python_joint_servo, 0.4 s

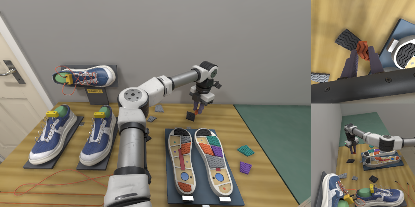R joints 12 99 92 70 81 91 -1, 665 -459 887, 0 0 -100, -99 -15 0, 23. Torso joints 563. Base. Camera 249 -33 1367, 72 -32 -62, -40 -91 0
arm.servo_j([0.208, 1.720, 1.598, 1.226, 1.422, 1.593, -0.013])
arm.gripper.move(0.023)
torso.move(0.563)
base.move(0.000, 0.000, 0.000)

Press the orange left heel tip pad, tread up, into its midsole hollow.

arm.servo_j([0.210, 1.720, 1.599, 1.225, 1.422, 1.594, -0.013])
arm.gripper.move(0.013)
base.move(0.016, 0.035, 0.000)
